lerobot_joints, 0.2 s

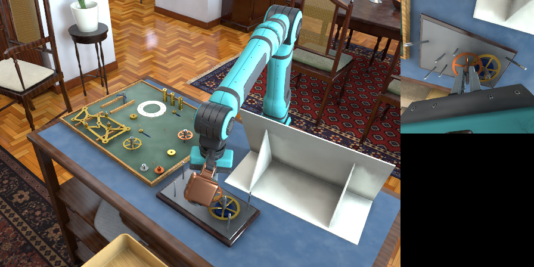R joints -7 15 86 0 78 -20, 804 98 91, 0 0 -100, -46 89 0, 11. Base. Camera 1415 454 820, -66 -43 -61, -56 83 3
{"j1.pos": -7.5, "j2.pos": 15.1, "j3.pos": 86.2, "j4.pos": 0.1, "j5.pos": 78.3, "j6.pos": -19.9, "grip.pos": 10, "forward.pos": 0.0, "left.pos": 0.0, "turn_left.pos": 0.0}

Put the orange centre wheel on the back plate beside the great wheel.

{"j1.pos": -7.5, "j2.pos": 15.1, "j3.pos": 87.0, "j4.pos": 0.1, "j5.pos": 77.4, "j6.pos": -19.8, "grip.pos": 0, "forward.pos": 0.0, "left.pos": 0.2, "turn_left.pos": 0.0}
